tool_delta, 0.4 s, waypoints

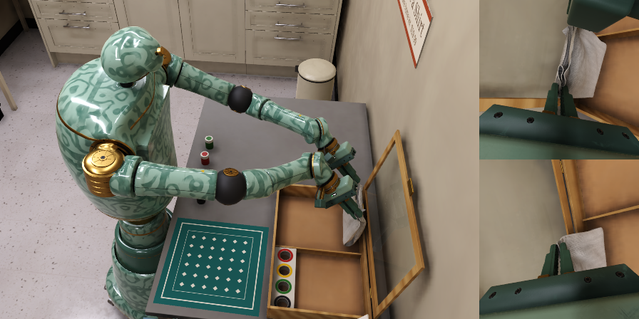R 341 1083 811, 66 67 -33, -69 72 8, 6. L 358 1083 945, 63 64 -44, -69 72 8, 7. Base. Camera 1261, -1 72 69, 100 1 0

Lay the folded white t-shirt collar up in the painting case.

R503649484451500488501 L505648485453499482501 B500500500
